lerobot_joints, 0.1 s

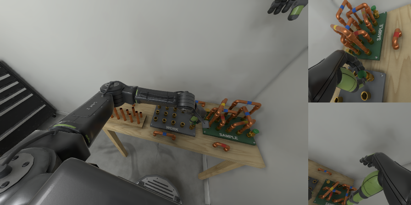R joints 129 26 -82 60 -94 99 -144, 552 -182 522, 0 0 -100, 100 -4 0, 96, tips 15 -12 123, 21 106 124, 4 106 125, -13 107 122, -28 104 102. L joints 75 16 -88 99 51 -63 43, 458 -87 68, 0 1 -100, -69 72 1, 16, tips 16 -31 124, 24 -62 125, 6 -61 125, -10 -40 60, -21 -40 55. Torso joints 457. Base. Camera 100 25 559, 64 22 -74, 32 -95 0
{"right_j1.pos": 128.8, "right_j2.pos": 25.8, "right_j3.pos": -82.0, "right_j4.pos": 60.3, "right_j5.pos": -94.1, "right_j6.pos": 99.3, "right_j7.pos": -144.2, "right_grip.pos": 100, "right_thumb_x.pos": 15.0, "right_thumb_y.pos": -12.0, "right_thumb_z.pos": 123.1, "right_index_x.pos": 21.1, "right_index_y.pos": 105.6, "right_index_z.pos": 124.2, "right_middle_x.pos": 4.0, "right_middle_y.pos": 106.3, "right_middle_z.pos": 125.3, "right_ring_x.pos": -12.5, "right_ring_y.pos": 106.7, "right_ring_z.pos": 121.6, "right_little_x.pos": -28.1, "right_little_y.pos": 104.4, "right_little_z.pos": 102.2, "left_j1.pos": 74.6, "left_j2.pos": 15.7, "left_j3.pos": -87.6, "left_j4.pos": 99.4, "left_j5.pos": 50.6, "left_j6.pos": -62.6, "left_j7.pos": 43.1, "left_grip.pos": 17, "left_thumb_x.pos": 16.1, "left_thumb_y.pos": -30.7, "left_thumb_z.pos": 123.9, "left_index_x.pos": 23.9, "left_index_y.pos": -62.4, "left_index_z.pos": 125.4, "left_middle_x.pos": 6.0, "left_middle_y.pos": -61.3, "left_middle_z.pos": 125.3, "left_ring_x.pos": -9.5, "left_ring_y.pos": -40.2, "left_ring_z.pos": 60.4, "left_little_x.pos": -20.6, "left_little_y.pos": -39.7, "left_little_z.pos": 54.5, "t1.pos": 456.6, "forward.pos": 0.0, "left.pos": 0.0, "turn_left.pos": 0.0}

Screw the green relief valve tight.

{"right_j1.pos": 128.7, "right_j2.pos": 26.0, "right_j3.pos": -82.0, "right_j4.pos": 60.7, "right_j5.pos": -94.1, "right_j6.pos": 99.3, "right_j7.pos": -144.0, "right_grip.pos": 100, "right_thumb_x.pos": 14.9, "right_thumb_y.pos": -12.0, "right_thumb_z.pos": 123.1, "right_index_x.pos": 21.1, "right_index_y.pos": 105.6, "right_index_z.pos": 124.3, "right_middle_x.pos": 3.9, "right_middle_y.pos": 106.3, "right_middle_z.pos": 125.3, "right_ring_x.pos": -12.6, "right_ring_y.pos": 106.7, "right_ring_z.pos": 121.6, "right_little_x.pos": -28.2, "right_little_y.pos": 104.3, "right_little_z.pos": 102.2, "left_j1.pos": 81.7, "left_j2.pos": 17.3, "left_j3.pos": -95.2, "left_j4.pos": 94.3, "left_j5.pos": 71.9, "left_j6.pos": -47.2, "left_j7.pos": 16.1, "left_grip.pos": 1, "left_thumb_x.pos": 18.1, "left_thumb_y.pos": -58.6, "left_thumb_z.pos": 111.9, "left_index_x.pos": 21.0, "left_index_y.pos": -47.6, "left_index_z.pos": 119.5, "left_middle_x.pos": 5.0, "left_middle_y.pos": -46.3, "left_middle_z.pos": 118.3, "left_ring_x.pos": -9.5, "left_ring_y.pos": -40.2, "left_ring_z.pos": 58.0, "left_little_x.pos": -20.5, "left_little_y.pos": -39.8, "left_little_z.pos": 52.9, "t1.pos": 457.4, "forward.pos": 0.0, "left.pos": 0.0, "turn_left.pos": 0.0}
